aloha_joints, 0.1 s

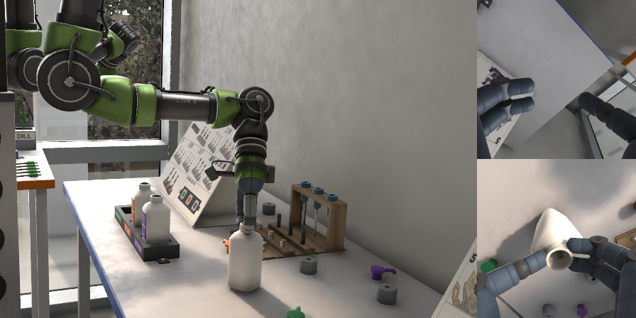R joints 20 -18 106 -36 -99 -74, 288 -358 112, 3 4 -100, 62 78 5, 18, tips 0 -17 128, 12 19 131, -12 18 131. L joints 18 -7 118 -42 -107 -102, 367 385 243, 0 0 -100, -34 94 0, 45, tips 0 32 130, 12 -31 131, -12 -31 131. Torso joints 817. Base. Camera -393 -1109 464, 64 74 -20, 76 -65 5
[0.307, -0.122, 2.051, -0.735, -1.870, -1.779, 0.36, 0.000, 0.032, 0.130, 0.012, -0.031, 0.131, -0.012, -0.031, 0.131, 0.354, -0.317, 1.847, -0.622, -1.723, -1.291, 0.14, 0.000, -0.017, 0.128, 0.012, 0.019, 0.131, -0.012, 0.018, 0.131, 0.817, 0.000, 0.000, 0.000]

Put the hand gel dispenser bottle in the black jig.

[0.307, -0.122, 2.051, -0.734, -1.870, -1.779, 0.36, 0.000, 0.032, 0.129, 0.012, -0.031, 0.130, -0.012, -0.031, 0.130, 0.349, -0.324, 1.900, -0.627, -1.760, -1.318, 0.02, 0.000, -0.005, 0.121, 0.012, 0.007, 0.125, -0.012, 0.007, 0.125, 0.817, 0.000, 0.000, 0.000]
